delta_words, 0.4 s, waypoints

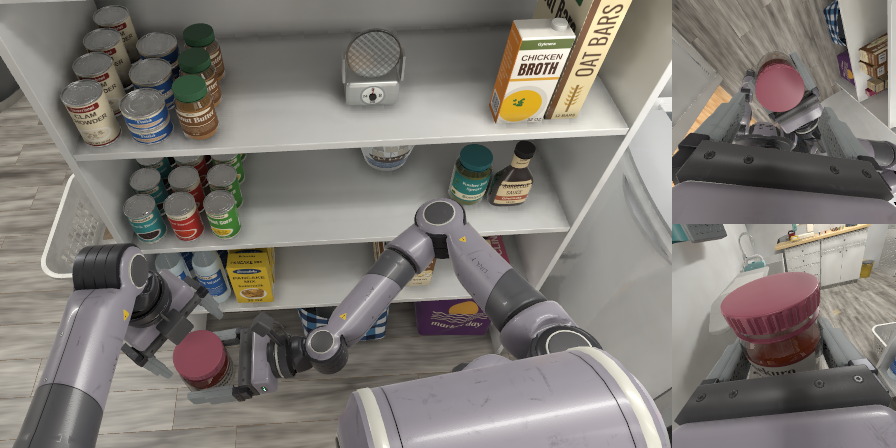R -227 803 310, -98 19 -7, -7 3 100, 82. L -220 684 309, 15 99 7, 60 -15 79, 94. Camera 1895, -1 80 60, 100 1 0

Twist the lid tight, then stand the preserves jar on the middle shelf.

R up 1 tipaway 0 close 10 L right 1 down 10 tipnear 8 ccw 49 tipleft 5
